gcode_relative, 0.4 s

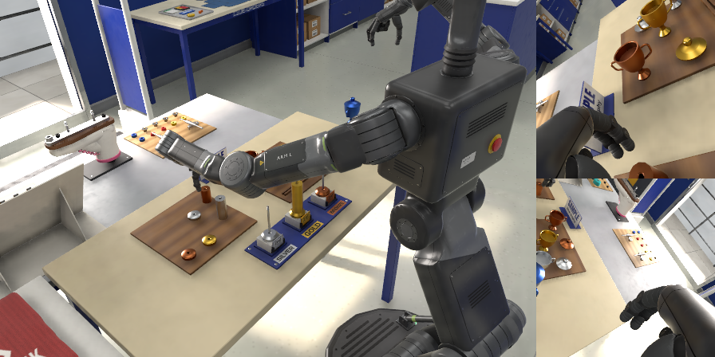R 519 -397 376, 1 0 -100, 71 71 0, 69, tips 15 5 124, 23 89 126, 7 88 126, -10 40 66, -21 39 60. L 588 349 84, 0 0 -100, -50 87 0, 48, tips 15 -15 125, 24 -78 126, 7 -78 125, -10 -40 66, -22 -39 60. Base. Camera -517 865 926, 67 -47 -58, -60 -80 -6

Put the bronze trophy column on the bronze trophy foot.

T1 G91 G1 X0.0 Y0.0 Z0.0 A0.0 B0.0 C0.0 S69.2
T2 G91 G1 X1.4 Y-0.2 Z-22.7 A0.0 B0.0 C0.0 S40.1
T2 M100 (thumb) -0.1 -4.6 -0.5
T2 M100 (index) -0.5 3.2 -0.5
T2 M100 (middle) 0.0 2.1 -0.5
